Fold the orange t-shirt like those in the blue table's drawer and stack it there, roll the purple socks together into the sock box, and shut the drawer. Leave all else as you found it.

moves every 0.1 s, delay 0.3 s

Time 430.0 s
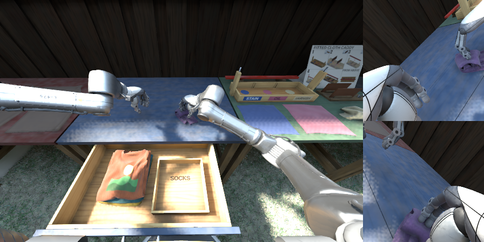C545 R508615382486598511444483581042t514522634i525580636m507580636r488581631e598603311 L452598373504599510464511407035t514475635i525424636m506424635r488423632e368529297 E500545

R497489504495500496500
R496488506495499496500
R494488509494498495500
R492489511493498495500
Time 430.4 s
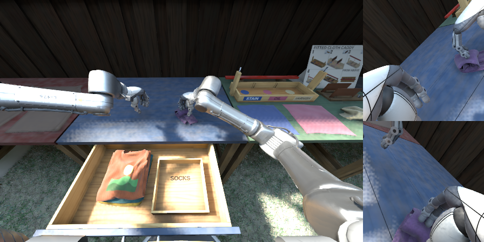C545 R507612383492600501442494582044t514521634i525581636m507581636r488581631e595596316 L452598373504599510464511407035t514475635i525424636m506424635r488423632e368529297 E500545

R492490510493498495500
R495493506
R499496502499500499500
hold
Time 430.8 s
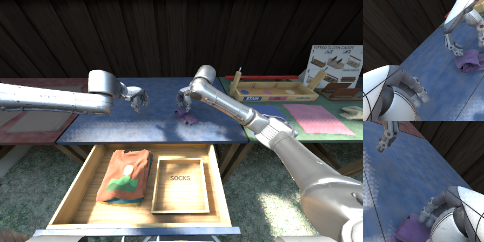C545 R505607386499600492441506580044t514521634i525581636m507581636r488581631e588588323 L452598373504599510464511407035t514475635i525424636m506424635r488423632e368529297 E500545

hold
hold
hold
hold
